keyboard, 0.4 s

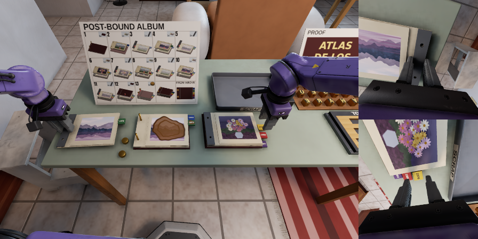R 299 486 354, 11 99 0, 0 0 100, 35. L -404 513 346, 0 100 0, -100 0 -5, 25. Base. Head 4 53. Camera 545, 0 80 60, 100 0 0

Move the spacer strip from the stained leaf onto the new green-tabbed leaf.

R> a17 r22 w2 L> z15
